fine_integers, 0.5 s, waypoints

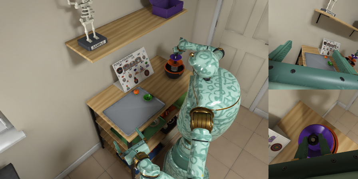R 244 -708 267, 25 -55 -80, -91 -41 -1, 27. L 383 421 498, 70 -71 -7, -69 -70 17, 110. Base. Camera 182 870 1289, 22 -68 -70, -96 -27 -4
24410,-70820,26702,22575,-14675,7680,2718,38253,42147,49848,18359,-5916,15960,11000,0,0,0

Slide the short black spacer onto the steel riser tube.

24338,-70811,25273,22588,-14691,7631,2241,38258,42160,49847,18358,-5915,15961,11000,0,1,-1
